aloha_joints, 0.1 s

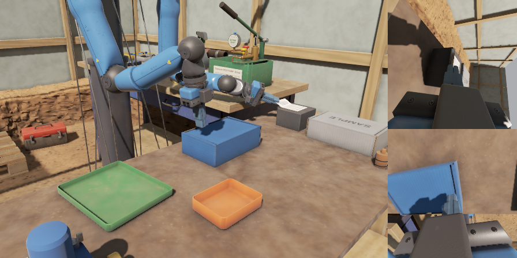R joints -10 17 101 8 -114 18, 520 -106 127, 4 14 -99, -7 -99 -15, 0. L joints 7 -11 100 -61 -38 137, 521 387 94, 71 62 -32, 45 -6 89, 0. Torso joints 728. Base. Camera 1081 -767 440, -62 70 -36, 75 66 0
[0.116, -0.193, 1.745, -1.056, -0.665, 2.388, 0.00, -0.178, 0.290, 1.757, 0.147, -1.982, 0.316, 0.00, 0.728, 0.000, 0.000, 0.000]

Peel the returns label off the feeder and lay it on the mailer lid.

[0.114, -0.201, 1.790, -1.012, -0.688, 2.332, 0.03, -0.178, 0.288, 1.762, 0.148, -1.984, 0.316, 0.00, 0.728, 0.000, 0.000, 0.000]
